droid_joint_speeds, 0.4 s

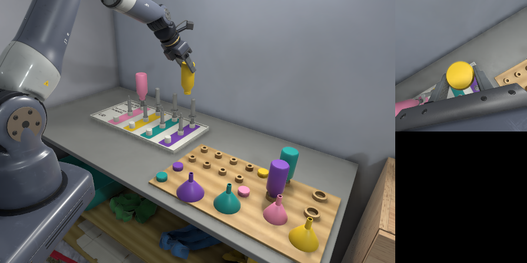R joints 14 46 63 -23 40 -141, 692 -218 1043, 45 -37 -81, -64 -77 0, 51. Torso joints 535. Base. Camera -334 -432 1326, 87 14 -47, 18 -98 4

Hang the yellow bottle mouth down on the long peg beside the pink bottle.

[-0.33, 0.21, -0.39, 0.08, 0.16, -0.11, 0.56, 0.000, 0.000, 0.000, 0.000]
